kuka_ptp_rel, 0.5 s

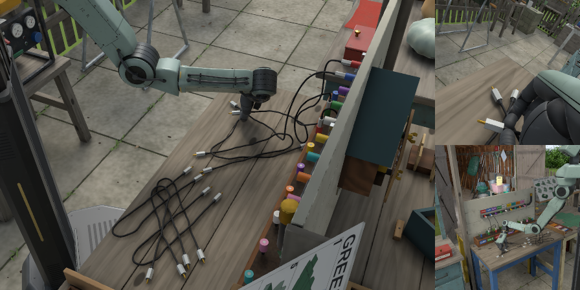R joints 22 25 65 39 -96 -79, 589 -62 23, -17 10 -98, 44 90 1, 0, tips 22 43 129, 25 63 131, 8 52 77, -13 50 69. Torso joints 767. Base. Camera 163 -1175 980, 21 70 -68, 96 -29 0

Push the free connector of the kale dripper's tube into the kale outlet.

PTP_REL {A1 4.54, A2 -2.42, A3 15.66, A4 2.48, A5 -7.19, A6 22.77}
GRIP(0.4)
SET_thumb({thumb_x 0.7, thumb_y 6.0, thumb_z -3.2})
SET_index({index_x 0.9, index_y -6.1, index_z -4.5})
SET_middle({middle_x 0.0, middle_y 1.3, middle_z -0.4})
SET_ring({ring_x 0.0, ring_y 2.2, ring_z -0.9})
